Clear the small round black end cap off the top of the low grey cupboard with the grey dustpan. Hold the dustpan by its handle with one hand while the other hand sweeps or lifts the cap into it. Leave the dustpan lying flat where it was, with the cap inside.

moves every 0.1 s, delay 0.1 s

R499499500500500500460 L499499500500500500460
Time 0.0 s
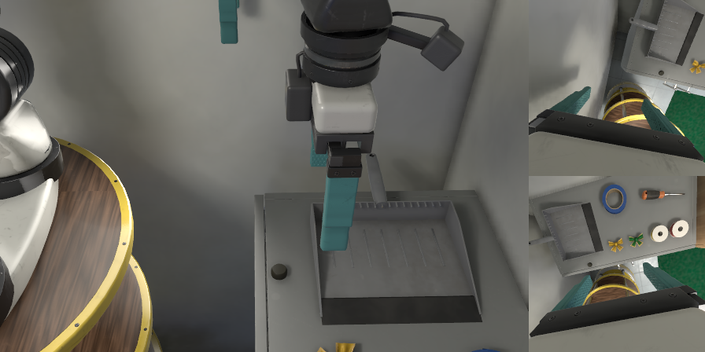C542 R512604354500600500502500400110e426519341 L483604455500600500502500400110e397515446

R498504504500500500460 L505503499500505500500
R496512512500500500460 L515509497500512500500
R494521521500500500460 L528516495500518500500
R492528527500500500473 L537522493500522500500
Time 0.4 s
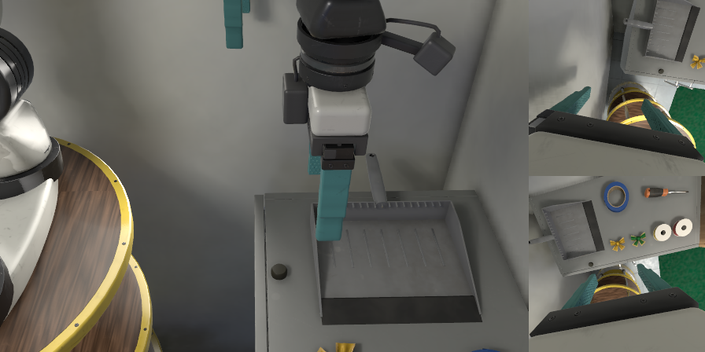C542 R511607358500600500502500400076e427519341 L487607454499600500490500401106e401515446

R492533530 L542526492500524499500
R491534530 L542527492500525499500
R491534530 L542527492500525499500
R492534530 L541528492500525499500
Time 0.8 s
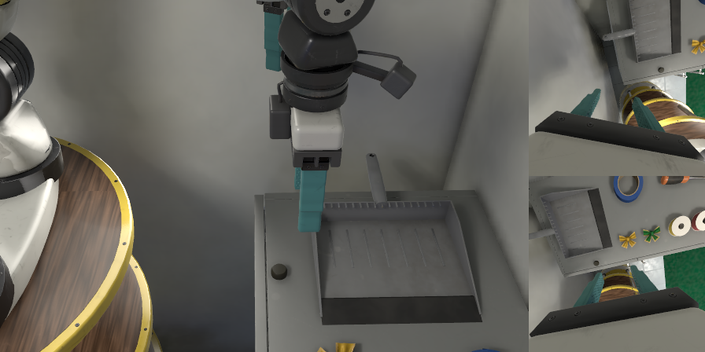C542 R508622371500600500502500400060e430520345 L506618451499600500455499411070e421519446

R492536529 L541530493500524499500
R492536527 L540531493500524499500
R493537525 L538532493500525499500
R492538525 L537533493500525499500
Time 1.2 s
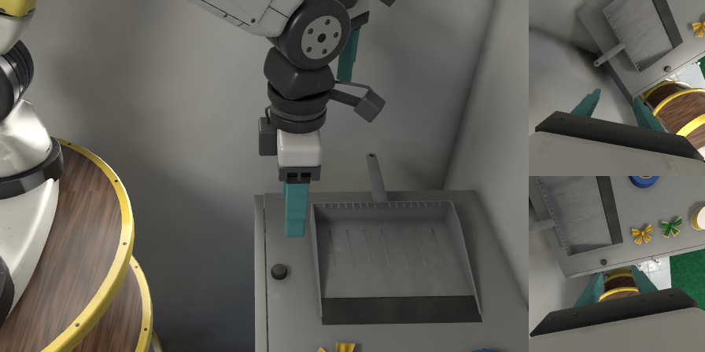C542 R505638383500600500502500400060e436523350 L524632448499600500425499434070e441528447

R493539523 L535535493500525499500
R494540521 L533537494500524499500
R495542518 L529540494500524499500
R495543514 L525543495500525499500
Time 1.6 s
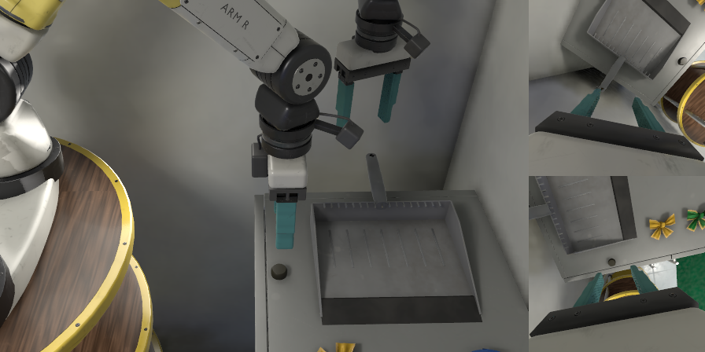C542 R503656393499600500502500400060e445528358 L540648446499600500406499466070e458541448

R496538509 L517539496500522499500
R498529504 L508531498500518499500
R498517502 L502518499500512499500
L499507499
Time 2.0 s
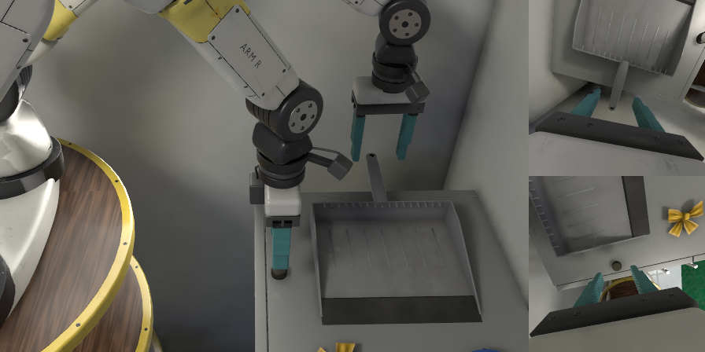C542 R502671397499600500502500400060e454535365 L546664444499600500400499496070e468553450

R499500499
hold
hold
hold
hold
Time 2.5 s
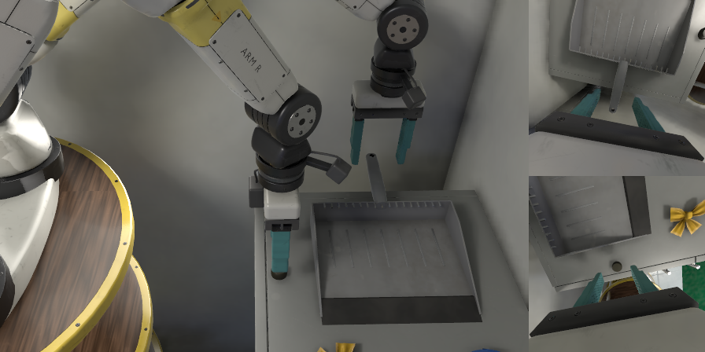C542 R502672397500600500502500400060e455536365 L546665444500600500400500498070e469554450

R498499500 L499498499
hold
hold
R500501499 L498501500
R500509499 L499510500
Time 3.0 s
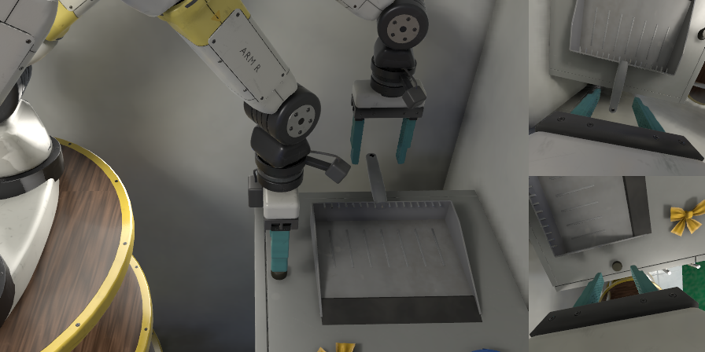C542 R501672397500600500502500400060e454536365 L546665444500600500400500498070e469554450

R500517499 L499521499
R500522499 L499528499
R500523499500500499500 L499528500
R499518499 L499521500
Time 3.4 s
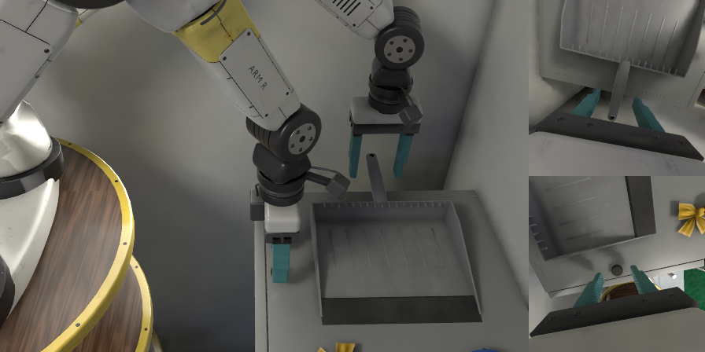C542 R502680397500600500502500400060e458539367 L546674444500600500400500498070e471558450

R499511500 L499513499500500499500
R499505500 L498506499
R499501499
hold
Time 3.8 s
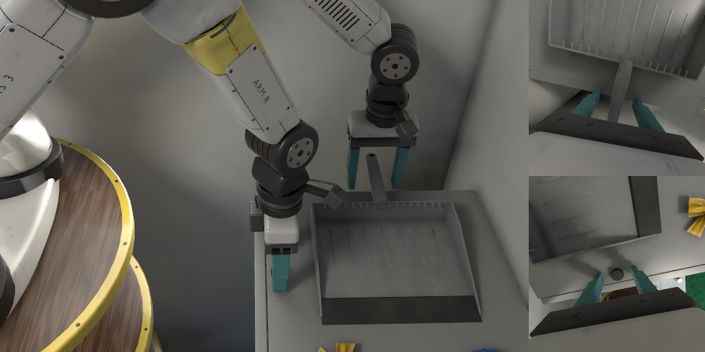C542 R502685397500600500502500400060e461542370 L546680444500600500400500498070e473561451

hold
R499499500500500500461 L499499499500500500460
L499499499500500500460
L499499499500500500460
hold
L499499500500500500462
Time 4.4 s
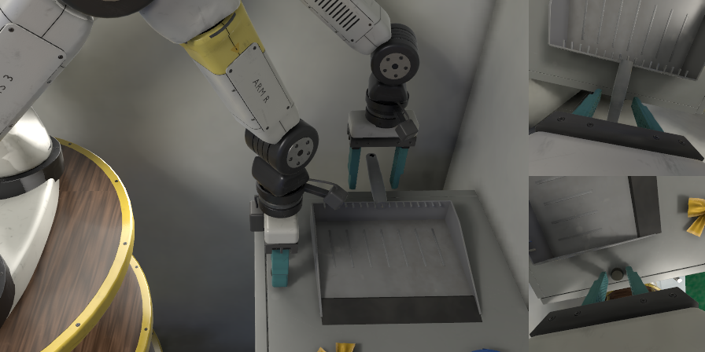C542 R502684397500600500502500400030e461542370 L546680444500600500400500498055e473561451

hold
hold
R499500499500500500493
R499500499500500500504
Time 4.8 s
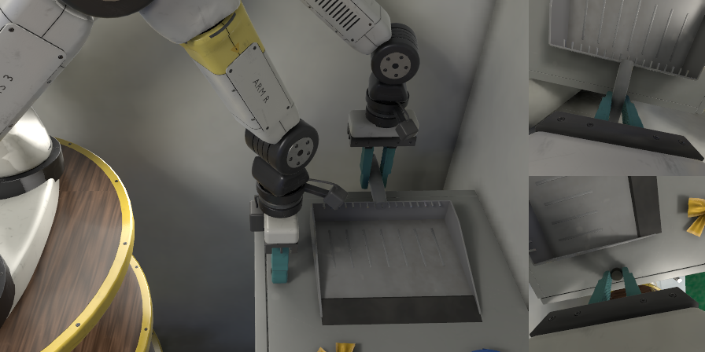C542 R502684397500600500502500400026e461542370 L546680444500600500400500498022e473561451

hold
L500499499501500500494
hold
hold
hold
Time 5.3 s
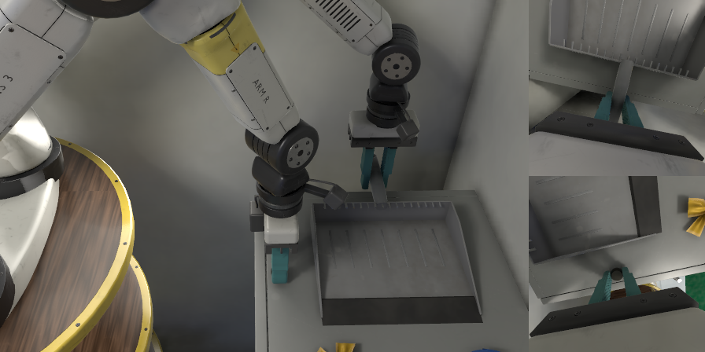C542 R502684397500600500502500400025e461542370 L546680444500600500400500498022e473561450

hold
R501490500
R505479500
R517471501
R529469502
R538475503
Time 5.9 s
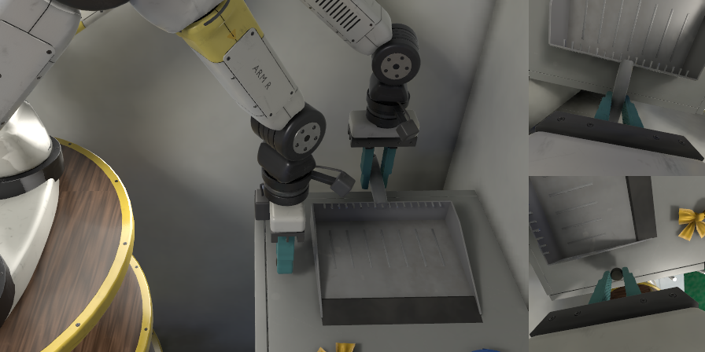C542 R505677397500600500502500400025e459540367 L546680444500600500400500498022e473561450

R543483504
R546493504
R547502503
R545512503
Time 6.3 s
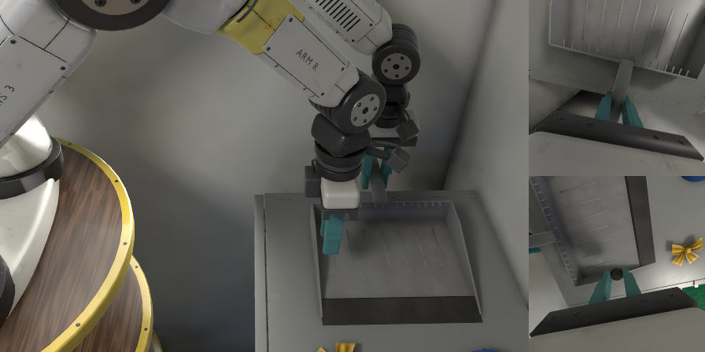C542 R524669399500600500502500400025e464545366 L546680444500600500400500498022e473561450

R540519504501499499500 L498499500500500500500
R529524503
R517526501
R507520500 L499499499
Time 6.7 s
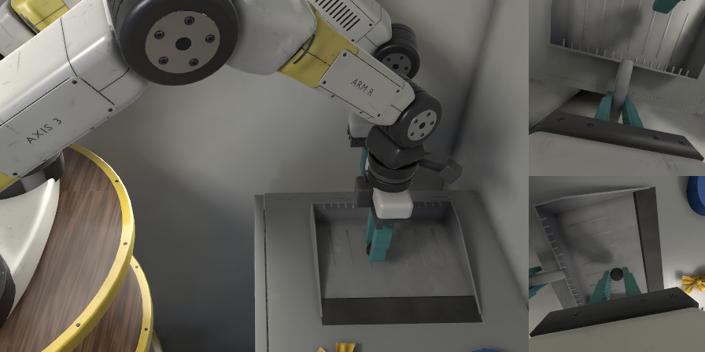C542 R541677400499600500503500400025e475559368 L546680444500600500400500498022e473561451

R502512500
R500505500
hold
hold
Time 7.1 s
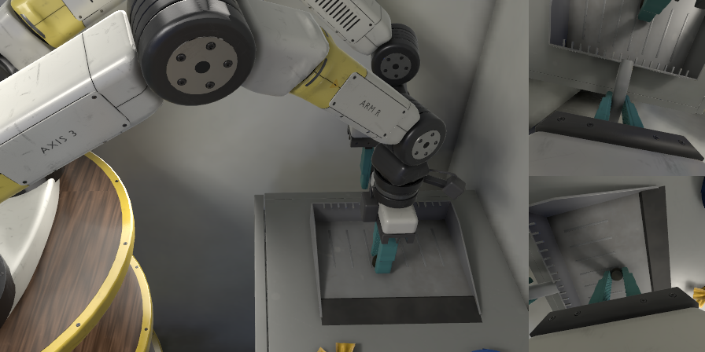C542 R543683401500600500503500400025e478564369 L546680444500600500400500498022e473561450

R499499499500500500530
hold
hold
hold
hold
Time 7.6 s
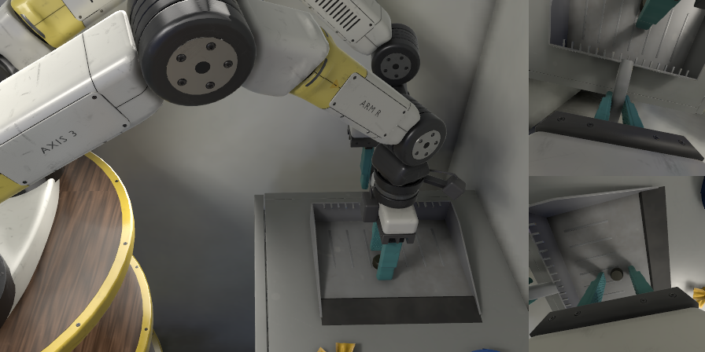C542 R544683401500600500503500400055e478564369 L546680444500600500400500498022e473561450

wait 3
R499489499 L499499500500500500540
R499476499 L499499500500500500540
R499465497 L499499499500500500540
R498460494 L499499499500500500540
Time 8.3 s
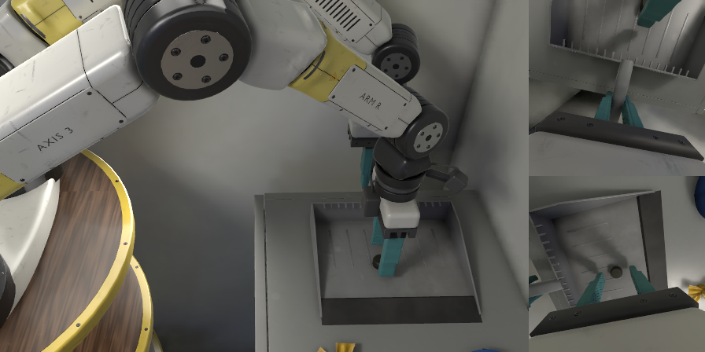C542 R544678400500600500503500400055e476561369 L546680444500600500400500498026e473561451

R499457491 L499499499500500500523
R499458488 L499498500
R499460484 L499489500
R499461480 L499478499
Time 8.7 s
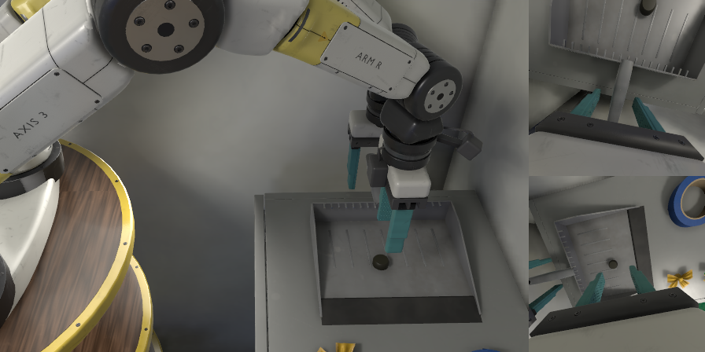C542 R544661397500600500503500400055e471552365 L546680444500600500400500498070e473561451

R499463475 L499465499
R499467473 L499456499
R498476475 L498452499
R499484481 L498453499
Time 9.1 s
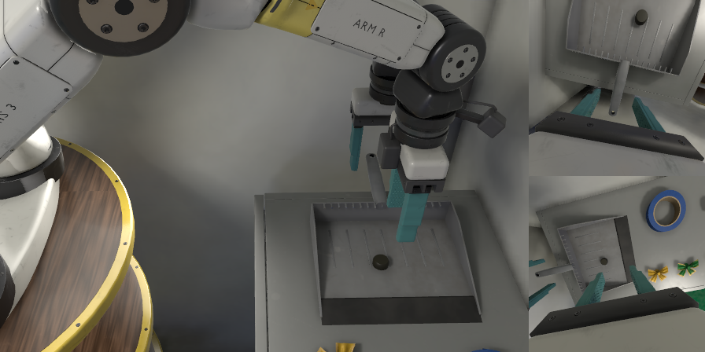C542 R544645387500600501503501400055e465545358 L546666444500600500400500498070e469554450

R499492489 L499459500
L499469500
L499483500
hold
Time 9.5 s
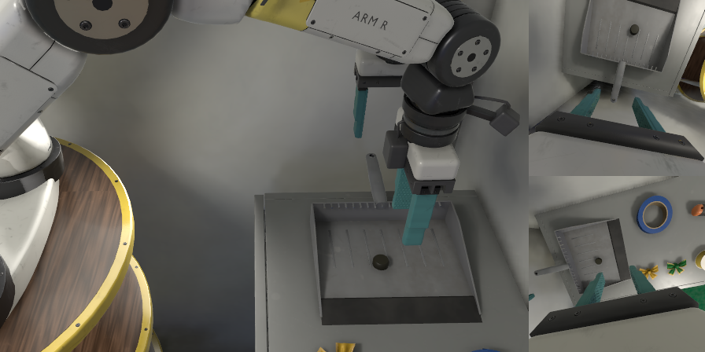C542 R543641382500600501503501400055e464543356 L546649444500600500400500498070e464548450

hold
hold
hold
hold
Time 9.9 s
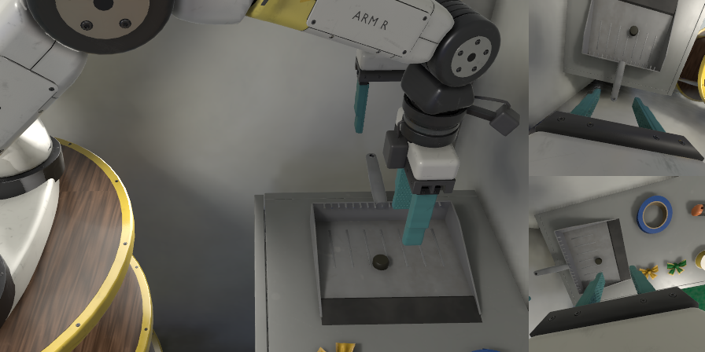C542 R544641382500600500503500400055e464543356 L546647444500600500400500498070e463547450

hold
hold
hold
hold
